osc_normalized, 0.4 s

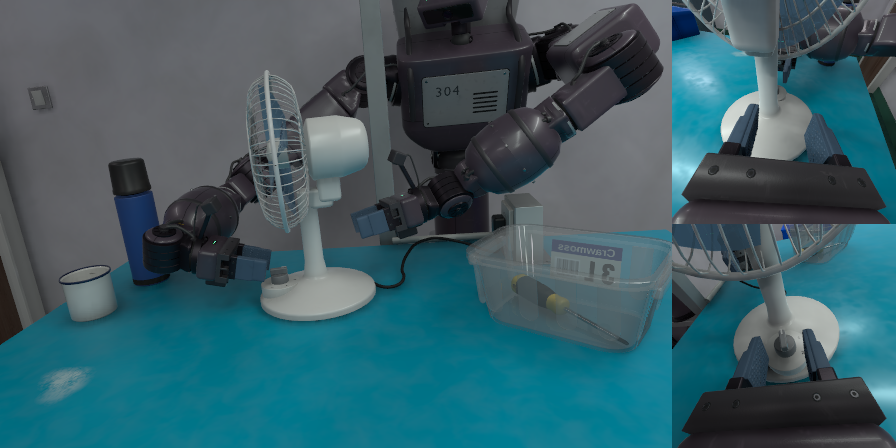R 687 -410 823, -13 96 -26, 99 13 0, 44. L 611 -234 865, 27 -94 -19, -96 -26 -12, 58. Camera 1473 -136 1113, -95 -16 -27, -14 98 -11

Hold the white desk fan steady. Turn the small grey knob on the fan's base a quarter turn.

[-0.001, 0.005, -0.002, 0.000, 0.000, 0.000, 0.06, 0.027, -0.040, -0.015, -0.012, 0.017, 0.058, -0.17]
